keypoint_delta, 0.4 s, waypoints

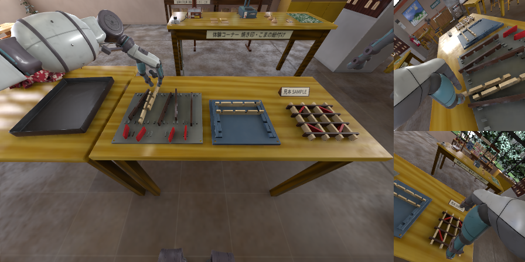R 465 181 322, 0 100 0, 4 0 100, 119, tips 21 -14 152, 30 130 154, 6 130 155. L -212 373 594, -1 100 1, -100 -1 -8, 4, tips 21 -41 153, 24 -76 154, 8 -54 93. Base. Head 3 52. Camera 421, 0 79 61, 100 0 0

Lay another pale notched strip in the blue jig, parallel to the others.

R500500500t500500500i500500500 L501521501496500499505500499t500500500i500500501m500500500 B500500500
